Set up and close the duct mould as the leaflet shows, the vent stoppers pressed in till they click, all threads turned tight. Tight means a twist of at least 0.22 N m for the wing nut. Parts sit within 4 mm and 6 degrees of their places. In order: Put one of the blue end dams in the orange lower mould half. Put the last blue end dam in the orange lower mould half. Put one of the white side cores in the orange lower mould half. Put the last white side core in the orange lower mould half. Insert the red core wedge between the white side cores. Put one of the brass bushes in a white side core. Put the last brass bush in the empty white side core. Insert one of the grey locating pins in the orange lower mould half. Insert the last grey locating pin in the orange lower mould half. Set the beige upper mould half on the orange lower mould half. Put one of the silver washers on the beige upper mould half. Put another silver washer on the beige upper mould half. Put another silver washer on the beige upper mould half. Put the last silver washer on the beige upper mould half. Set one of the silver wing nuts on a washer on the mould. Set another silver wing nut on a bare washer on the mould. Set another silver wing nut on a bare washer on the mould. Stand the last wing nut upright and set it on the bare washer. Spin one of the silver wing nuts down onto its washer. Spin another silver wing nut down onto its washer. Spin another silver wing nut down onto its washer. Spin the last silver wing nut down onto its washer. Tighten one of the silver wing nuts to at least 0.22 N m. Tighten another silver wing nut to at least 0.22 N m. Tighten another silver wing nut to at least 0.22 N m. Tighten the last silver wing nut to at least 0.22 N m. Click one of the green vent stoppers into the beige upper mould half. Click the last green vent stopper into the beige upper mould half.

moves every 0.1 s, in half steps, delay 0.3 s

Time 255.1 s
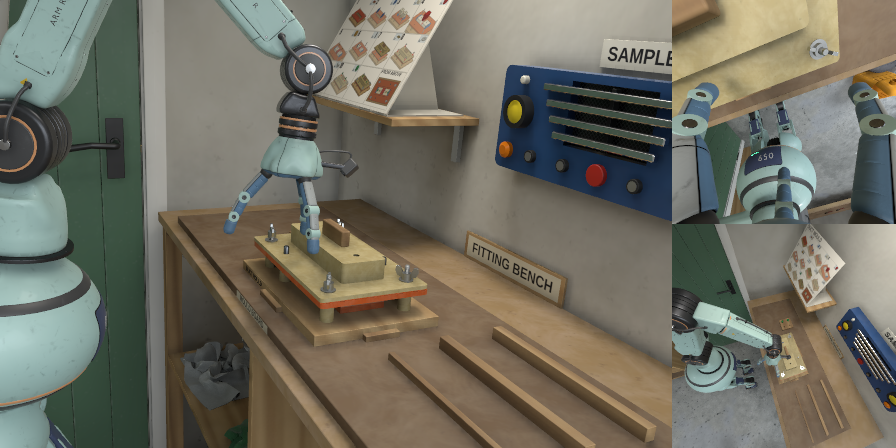C517 R483578497494599487473486405142t500417646i571541647m429541647e421460498

R505496559497428493500
R504496561495428493500
R506496562495428495500
R506500562493428495500
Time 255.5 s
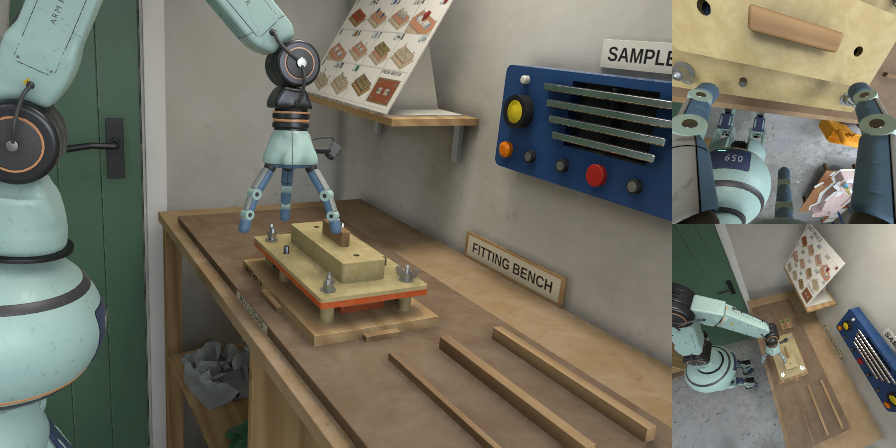C517 R484577510506599486526485405142t500417646i571541647m429541647e417459502

R505508559489430494500
R504520553488436496500
R503532535494460497500
R502540512498486498500
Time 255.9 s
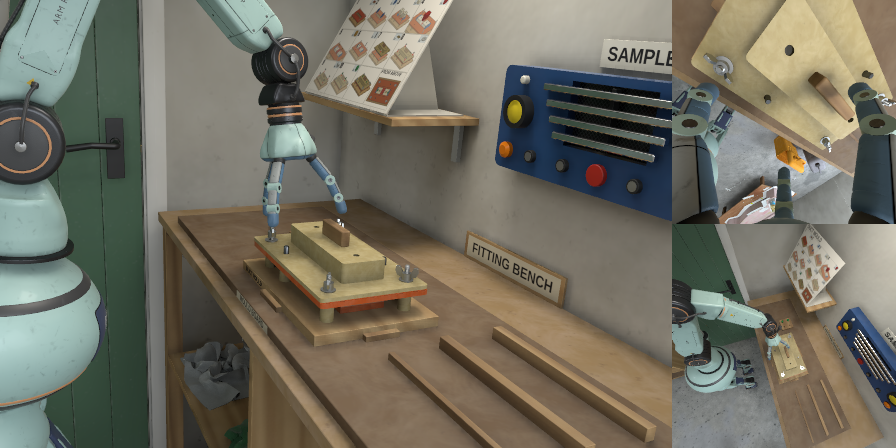C517 R486577523518597485570477433142t500417646i571541647m429541647e415459505

R500528502500498500500
hold
R500500500
hold
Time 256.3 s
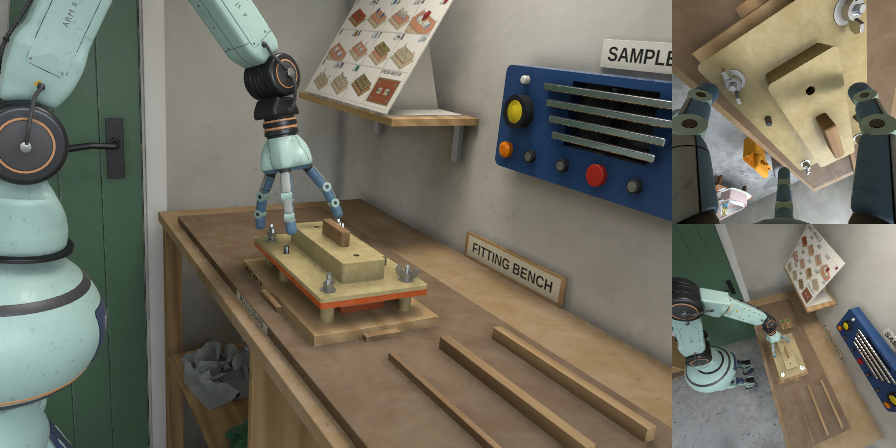C517 R486584528521597486581474447142t500417646i571541647m429541647e419461509

hold
hold
R505500509
R511500520
R523500524
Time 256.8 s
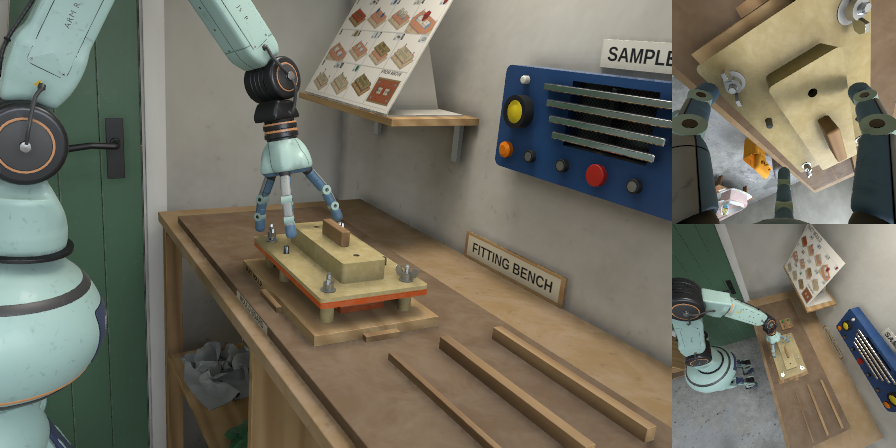C517 R486584528522597486581474447142t500417646i571541647m429541647e420461508

R529500519
R536502506
R540500492t500502501
R530500476
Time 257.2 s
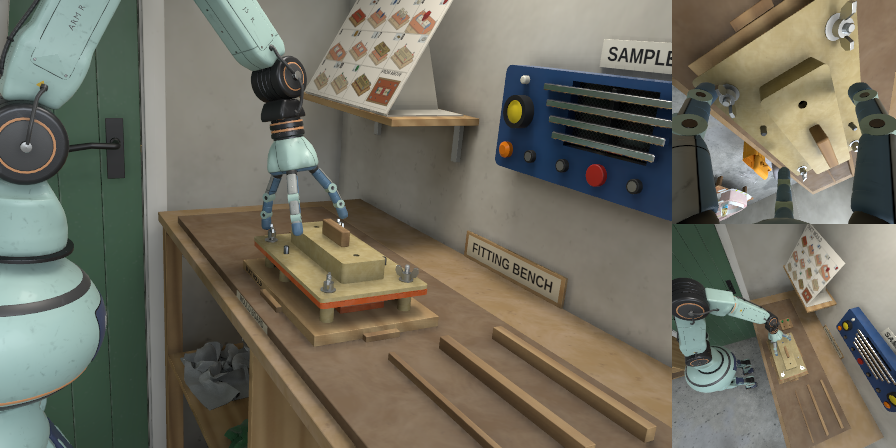C517 R490584532521597486581474447142t500416646i571541647m429541647e423463511

R514500466t500505502
R494500461t500506502
R481500465t500507503
R468502475
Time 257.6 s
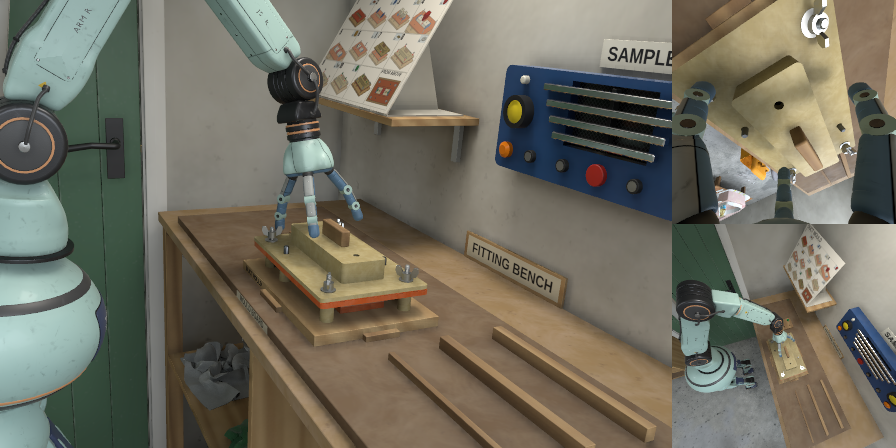C517 R496584528521597486581475447142t500414645i571541647m429541647e426464510

R459502488
R462500508t500499499
R470500526t500496498
R486500536t500494498
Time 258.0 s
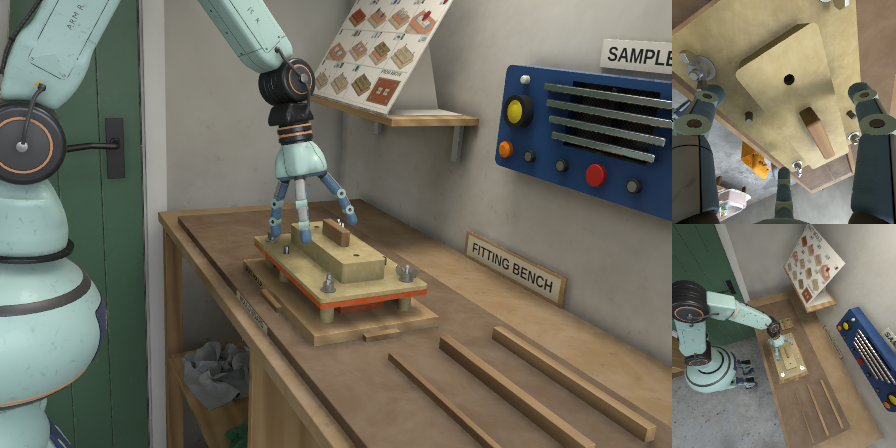C517 R490584523522597486581474447142t500424649i571541647m429541647e421461507

R504500539t500492498
R521500534t500492497
R530502527t500493497
R537502512
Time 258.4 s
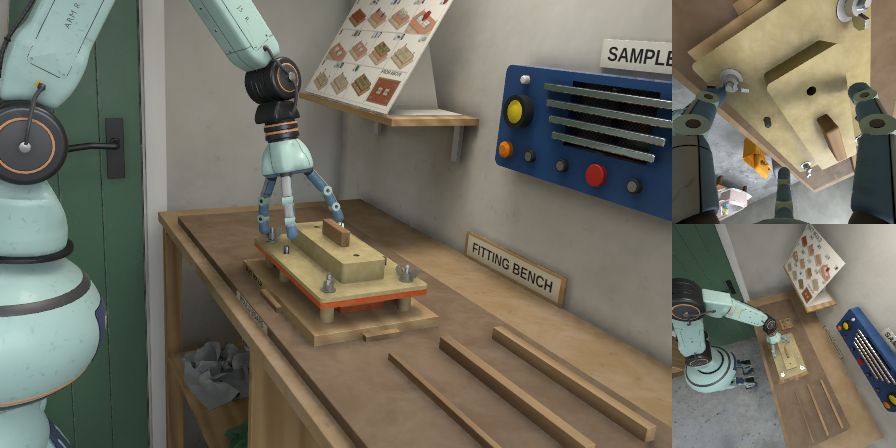C517 R487584529522597485581474448142t500422648i571541647m429541647e421462509

R541500494
R530500476t500503501
R516500464t500505502
R496500463t500507503
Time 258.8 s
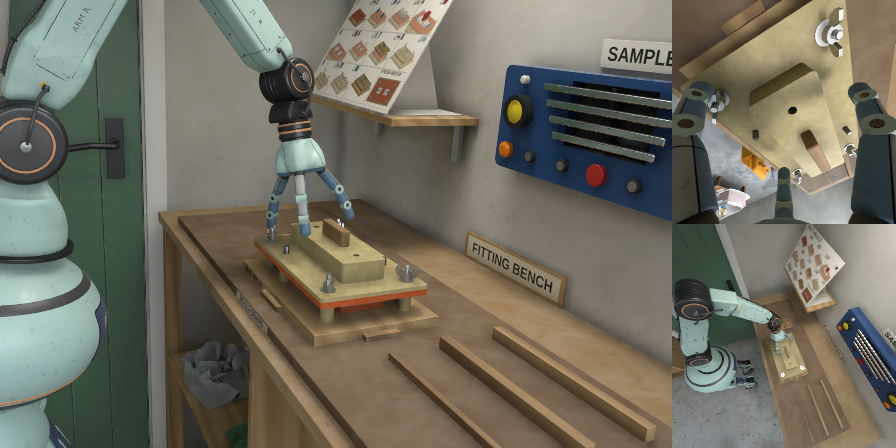C517 R494584532521597486581474448142t500412644i571541647m429541647e425464511

R481500467t500507503
R468500473t500507503
R460502486
R461500506
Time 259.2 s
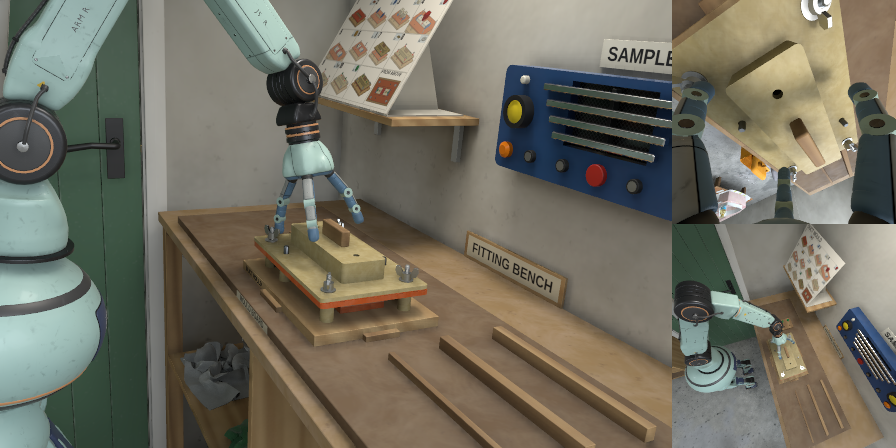C517 R495584525522597486580474446142t500417646i571541647m429541647e424463508

R468500523t500498499
R486500534t500496499
R504502539t500493498
R519502535t500492498
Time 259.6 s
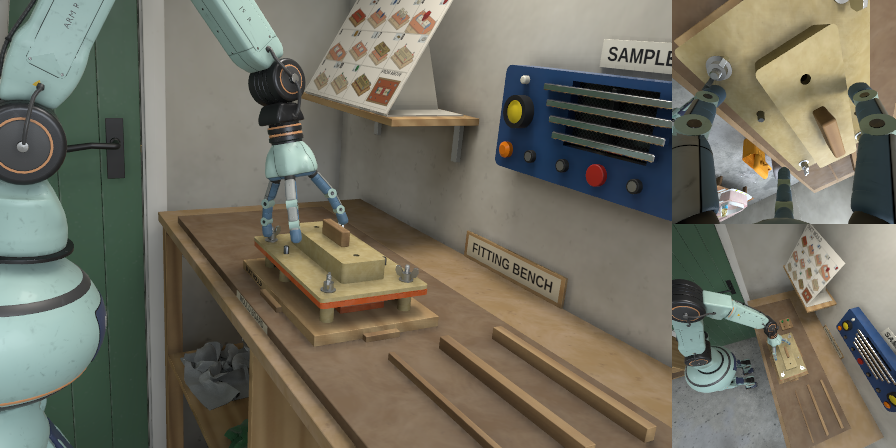C517 R487584525522597486581474447142t500425649i571541647m429541647e420461508

R530500527t500493498
R539500512t500497498
R541500496
R530500476t500503500
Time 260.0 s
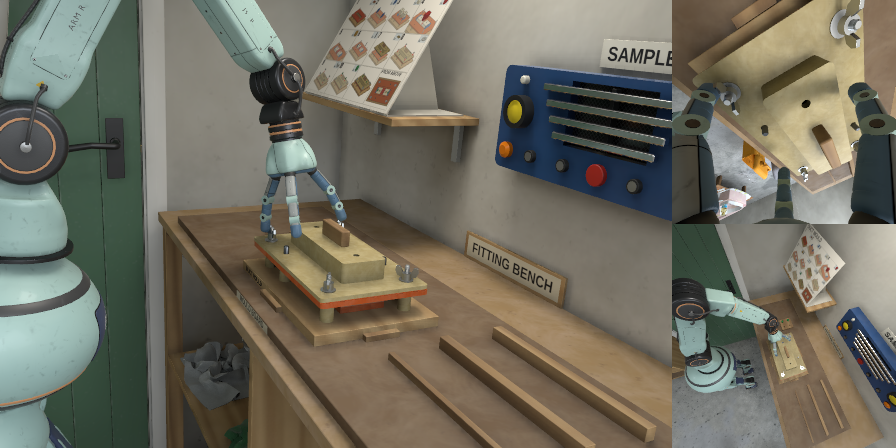C517 R490585532521597486581474448142t500415646i571541647m429541647e423463511

R516500464t500505502
R498500461t500506503
R481500465t500507503
R468500475
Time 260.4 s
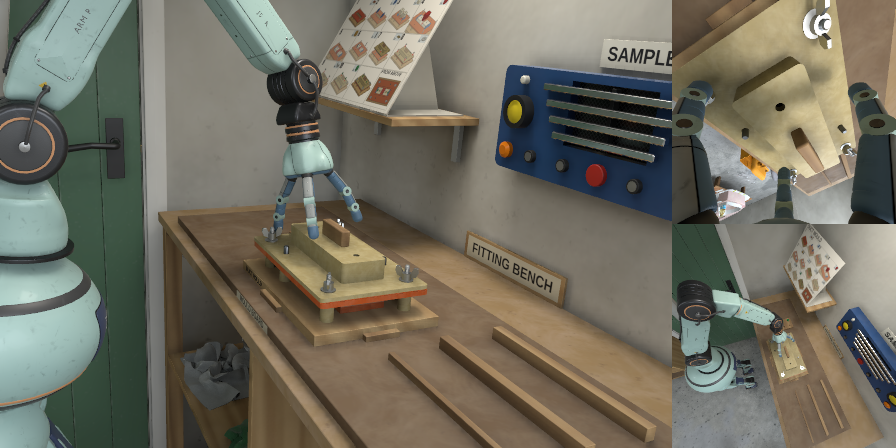C517 R496585528521597486581475447142t500413644i571541647m429541647e426464510

R462502486t500503501
R461500506
R468500523
R485502534t500496499
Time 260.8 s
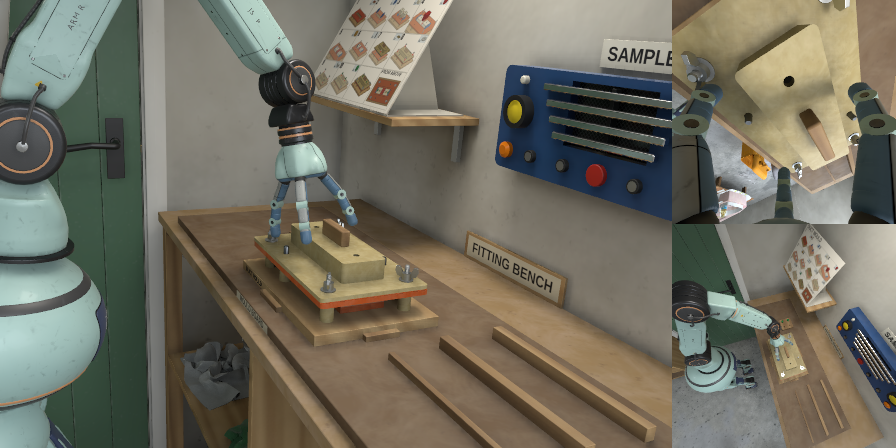C517 R491585523522597486580474447142t500422648i571541647m429541647e422462507

R502502539t500494498
R519500533t500493498
R530500527t500494498
R538500514t500497499
